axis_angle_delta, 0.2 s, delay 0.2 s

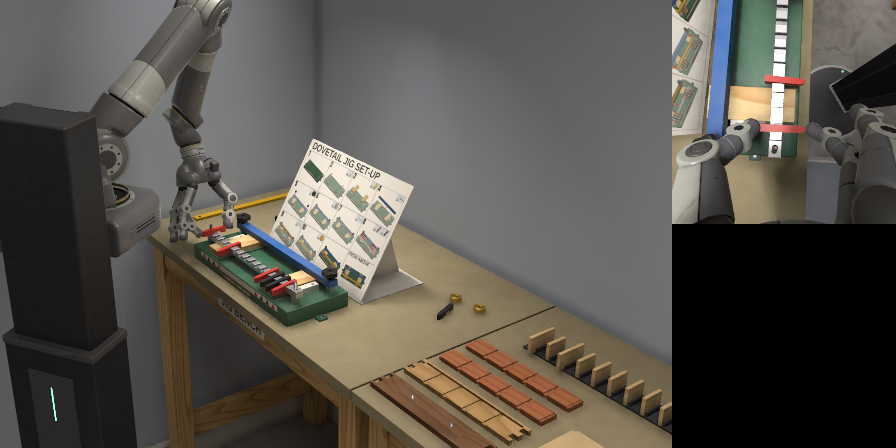R 417 -60 105, -23 -37 -90, -85 53 0, 62, tips 0 -45 176, 30 95 176, 0 40 178, -30 95 176. Base. Camera -1443 -1157 1053, 85 35 -40, 38 -92 0

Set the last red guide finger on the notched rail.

position: 0.0 -0.1 -0.4; rotation: -0.18 -0.46 -0.87 0.2; gripper: 4.6; thumb: 0.0 0.5 -0.1; middle: 0.0 -0.8 -0.1; ring: 0.0 0.0 0.0
base: 0.0 0.0 0.0
